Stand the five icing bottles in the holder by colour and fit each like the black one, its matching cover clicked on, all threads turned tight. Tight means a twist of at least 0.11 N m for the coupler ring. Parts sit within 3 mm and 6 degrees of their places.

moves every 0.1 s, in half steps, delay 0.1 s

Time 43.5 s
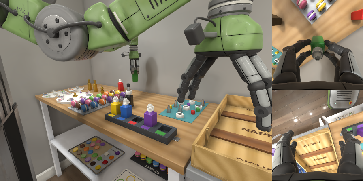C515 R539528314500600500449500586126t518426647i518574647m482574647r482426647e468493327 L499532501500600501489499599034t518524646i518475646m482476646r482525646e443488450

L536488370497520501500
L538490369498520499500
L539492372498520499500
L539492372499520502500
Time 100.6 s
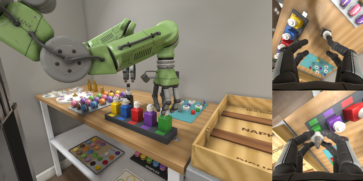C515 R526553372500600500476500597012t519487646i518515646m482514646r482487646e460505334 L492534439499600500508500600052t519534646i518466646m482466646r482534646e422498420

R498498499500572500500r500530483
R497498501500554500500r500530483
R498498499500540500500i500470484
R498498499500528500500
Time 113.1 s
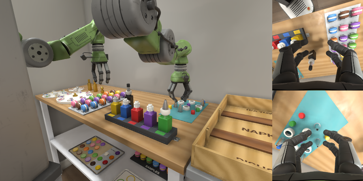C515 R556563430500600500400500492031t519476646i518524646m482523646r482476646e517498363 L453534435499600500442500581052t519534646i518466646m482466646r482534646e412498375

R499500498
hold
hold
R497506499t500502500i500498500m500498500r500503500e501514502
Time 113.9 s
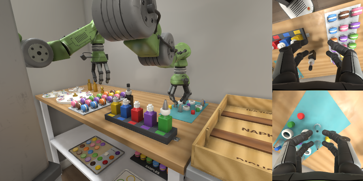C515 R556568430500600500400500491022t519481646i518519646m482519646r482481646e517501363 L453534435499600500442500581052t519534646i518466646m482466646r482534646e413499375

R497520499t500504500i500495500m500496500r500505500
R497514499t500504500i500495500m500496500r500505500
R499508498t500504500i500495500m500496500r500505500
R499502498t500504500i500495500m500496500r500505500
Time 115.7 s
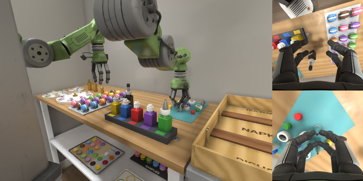C515 R556571430500600500400500491009t519487646i518512646m482507646r482496646e516501363 L453534435499600500442500581052t519534646i518466646m482466646r482534646e413499375

R467426488
R443404479498498501500
R418404465498496501500
R400418454498494501500
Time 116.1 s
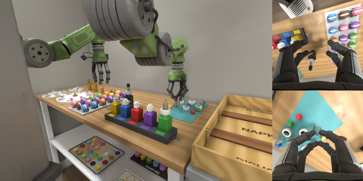C515 R549555427501600500400501491009t519487646i518512646m482507646r482496646e510499357 L453534435499600500442500581052t519534646i518466646m482466646r482534646e413498375

R393436437499494503500
R395448423499494503500
R402458407499494503500
R412466396498494501500
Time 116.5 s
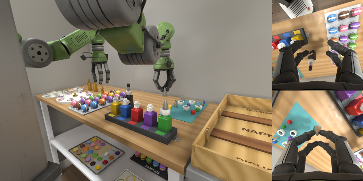C515 R528542414501600501401501487009t519487646i518512646m482507646r482496646e499497340 L453534435499600500442500581052t519534646i518466646m482466646r482534646e413498375

R427476390496494502500
R441488393496494502500e468500400
R459502415e478508422
R476514445497496503500e485512450 Le500500500
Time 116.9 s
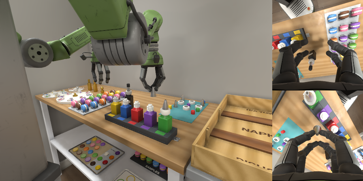C515 R514538392501600501402501483009t519487646i518512646m482507646r482496646e493498319 L453534435499600500442500581052t519534646i518466646m482466646r482534646e413499376

R489514474
R495510489
R498504496
hold
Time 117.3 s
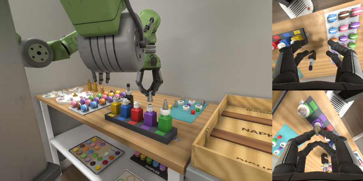C515 R512540387500600500402500481009t519487646i518512646m482507646r482496646e492499316 L453534435499600500442500581052t519534646i518466646m482466646r482534646e413499376

hold
hold
R499508498
R499518498501500497500
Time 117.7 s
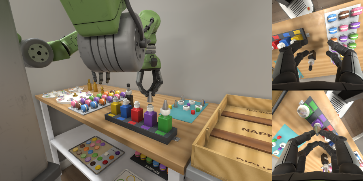C515 R512540387499600500402499481009t519487646i518512646m482507646r482496646e492499316 L453534435499600500442500581052t519534646i518466646m482466646r482534646e413499376

R499524498
R497522499
R499514498
R499506498
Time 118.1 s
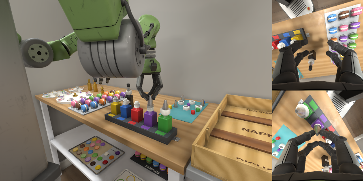C515 R512545387501600500402500481009t519487646i518512646m482507646r482496646e492502316 L453534435499600500442500581052t519534646i518466646m482466646r482534646e413499376

hold
hold
hold
R499498498t500503499i500495498m500495498r500505498
R499496498t500499500i500499500m500499500r500501500
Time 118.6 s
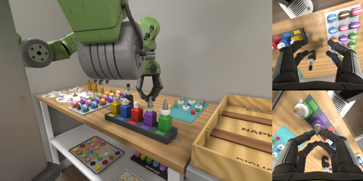C515 R512546387501600500402501481009t519487646i518512646m482507646r482496646e492502315 L453534435499600500442500581052t519534646i518466646m482466646r482534646e413499376

Ri500501500m500501500r500499500
Rt500499500i500502500m500502500r500498500
R498498496t500498500i500503500m500502500
R499494498t500497500i500503500m500503500r500497500
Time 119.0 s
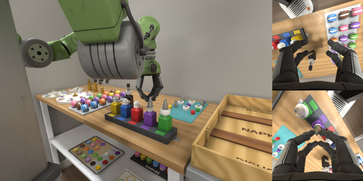C515 R512545387501600500402501481012t519485646i518514646m482509647r482494647e492502315 L453534435499600500442500581052t519534646i518466646m482466646r482534646e413499376

R499484498t500491500i500508500m500512500r500488500
R500474500t500487500i500513500m500517500r500480500
R502466504500494500500m500516500r500481500
R508466514500484500500t500495500
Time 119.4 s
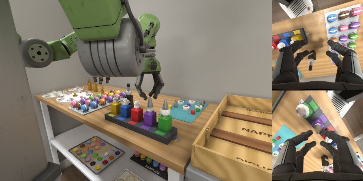C515 R512542388501600500402501481032t519475646i518523646m482521647r482481647e492499316 L453534435499600500442500581052t519534646i518466646m482466646r482534646e413499376

R523474543500458500500e513484551
R541488571500432500500e522488578
R558508590500410500500e530492591
R571524594502398499500
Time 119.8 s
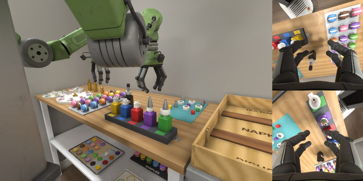C515 R518538398500600500414500448040t519472646i518528646m482528647r482472647e496496331 L453534435500600500442500581052t519534646i518466646m482466646r482534646e413498375

R581534592502392499500
R586536583504392498500
R592538574504392498500
R598540567504392498500
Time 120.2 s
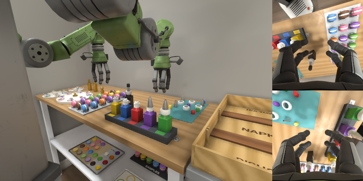C515 R535545416499600499473499404040t519472646i518528646m482528647r482472647e505494349 L453534435500600500442500581052t519534646i518466646m482466646r482534646e413498375

R604546560504394498500
R607550552504396498500
R601554542504406498500
R587554530504422498500
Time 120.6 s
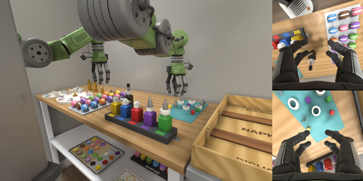C515 R556555428499600499546500411040t519472646i518528646m482528647r482472647e518491364 L453534435500600500442500581052t519534646i518466646m482466646r482534646e413498375

R557548517504448498500
R531538506503472497500
R511524500503488497500
R502510499
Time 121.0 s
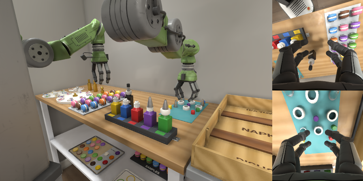C515 R567564432499600499572500431040t519472646i518528646m482528647r482472647e524490369 L453534435499600500442500581052t519534646i518466646m482466646r482534646e412498375

hold
R497500499
hold
hold
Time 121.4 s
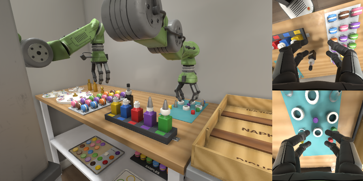C515 R567565432500600500572500431040t519472646i518528646m482528647r482472647e524491369 L453534435499600500442500581052t519534646i518466646m482466646r482534646e413498375

R499506498t500503500i500498500m500497500r500503500
R497518499t500505500i500495500m500495500r500505500
R497530499m500495500r500505500
R497536499500498500500t500505500i500495500m500495500r500505500
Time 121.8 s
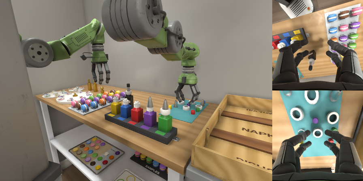C515 R567568432500600500572500431034t519475646i518525646m482525647r482475647e524492369 L453534435499600500442500581052t519534646i518466646m482466646r482534646e413498375

R499534498t500505500i500495500m500495500r500505500
R499528498t500505500i500495500m500495500r500505500
R498518496t500505500i500495500m500495500r500505500
R497508499t500505500i500495500m500494500r500505500
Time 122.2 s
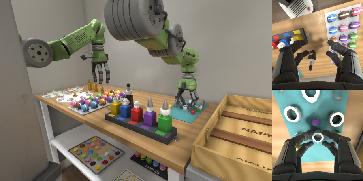C515 R567575432500600500573500432022t519481646i518520646m482520647r482480647e525494370 L453534435499600500442500581052t519534646i518466646m482466646r482534646e413498375

R497502499t500505500i500495500m500494500r500505500
Rt500505500i500495500m500494500r500506500
Rt500501499i500498499m500497499r500502499
Rt500504498i500493497m500492497r500508497
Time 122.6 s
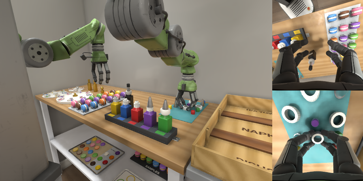C515 R567575432500600500573500432015t519485647i518517647m482516648r482484647e525494370 L453534435499600500442500581052t519534646i518466646m482466646r482534646e413498375

Rt500508496i500487495m500487494r500513494
Rt500510496i500485494m500485493r500516493
Rm500486494r500515494
Ri500487495
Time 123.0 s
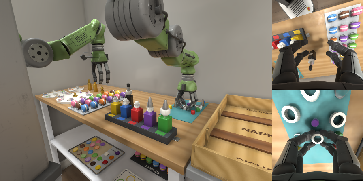C515 R567576432500600500573500432011t519487646i518514646m482513646r482486646e525494370 L453534435499600500442500581052t519534646i518466646m482466646r482534646e413498375

R499494498m500488495r500513495
R497482497t499508497
R490462498
R469436498
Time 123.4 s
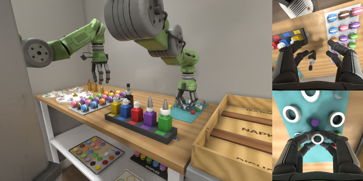C515 R566572432500600500573500432011t519487646i518514646m482513646r482486646e524494369 L453534435499600500442500581052t519534646i518466646m482466646r482534646e413498375

R444416496500498500500
R417416490
R400424484500496500500
R389438474498496501500
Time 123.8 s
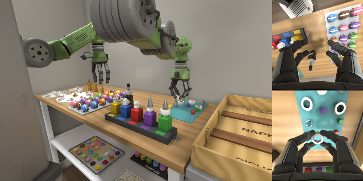C515 R552556431500600501574501433011t519487646i518514646m482513646r482486646e514492362 L453534435499600500442500581052t519534646i518466646m482466646r482534646e413498375

R387448464498496501500
R393454448498496501500
R400456434498494501500e452512429 Le501498502
R411456418
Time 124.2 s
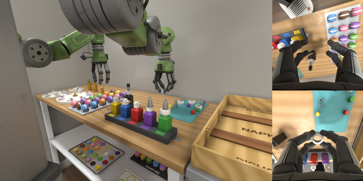C515 R530546421501600502576500435011t519487646i518514646m482513646r482486646e503492348 L453534435499600500442500581052t519534646i518466646m482466646r482534646e413498375

R421458406497496503500
R433460394497496503500
R448468388496494502500
R461478388
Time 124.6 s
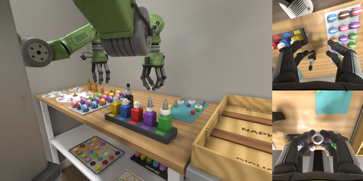C515 R517538401501600502578500438011t519487646i518514646m482513646r482486646e495492328 L453534435499600500442500581052t519534646i518466646m482466646r482534646e413498375

R473486396496496502500
R485498419
R492510447
R495512474
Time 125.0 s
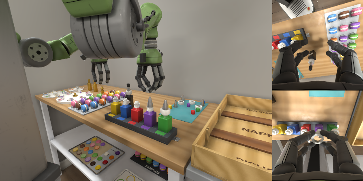C515 R513536384500600501579501439011t519487646i518514646m482513646r482486646e490494313 L453534435500600500442500581052t519534646i518466646m482466646r482534646e413498375

R498508490
R498504496
hold
hold
